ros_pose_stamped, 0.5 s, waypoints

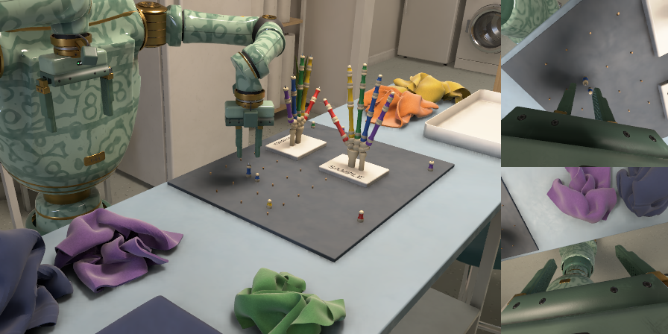R 381 -156 1040, 0 0 -100, 0 -100 0, 110. L 467 224 876, 1 -1 -100, 69 72 0, 32. Base. Camera 1238 -661 1391, -59 68 -43, 75 66 2
right_pose: {position: {x: 0.3808, y: -0.1563, z: 1.0399}, orientation: {x: 1.000, y: 0.000, z: 0.000, w: 0.000}}
right_gripper: {position: 0.1100}
left_pose: {position: {x: 0.4666, y: 0.2236, z: 0.8760}, orientation: {x: 0.372, y: 0.928, z: -0.001, w: 0.005}}
left_gripper: {position: 0.0316}
base: {forward: 0.0000, left: 0.0000, turn_left: 0.000}

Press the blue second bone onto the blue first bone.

left_pose: {position: {x: 0.4661, y: 0.2262, z: 0.8422}, orientation: {x: 0.373, y: 0.928, z: -0.001, w: 0.006}}
left_gripper: {position: 0.0259}
base: {forward: 0.0000, left: -0.0002, turn_left: 0.000}
